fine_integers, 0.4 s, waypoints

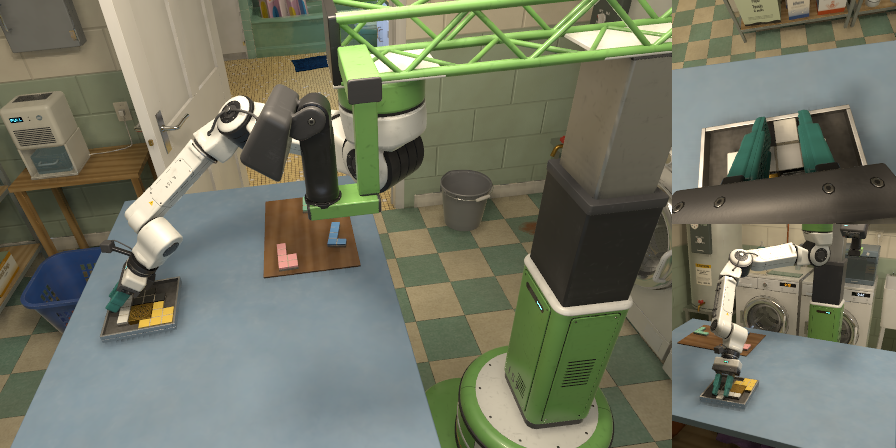R 986 -153 881, 70 7 -71, 10 -99 0, 32. Base. Camera 452 750 1693, -2 -81 -59, -99 8 -7
98643,-15348,88094,-28676,-1466,-11755,3159,0,0,0

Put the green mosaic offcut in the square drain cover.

96289,-17087,90798,-28976,-410,-11852,3759,-7,-1,0
